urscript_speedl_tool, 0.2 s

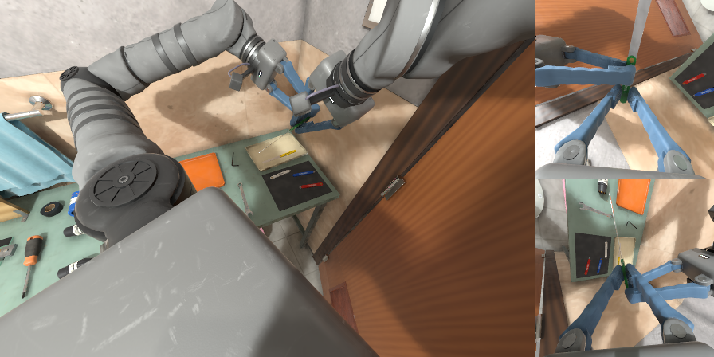R 74 246 355, -30 80 53, -58 -59 56, 3. L 100 238 390, 73 55 -42, -29 80 53, 13. Camera 638, 0 79 62, 100 0 0

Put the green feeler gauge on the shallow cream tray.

speedl(in_tool([0.000, 0.000, 0.000, 0.00, 0.00, 0.00]), a=5) # right
rq_move(212) # right
speedl(in_tool([0.000, 0.000, 0.000, 0.00, 0.00, 0.00]), a=5) # left
rq_move(239) # left
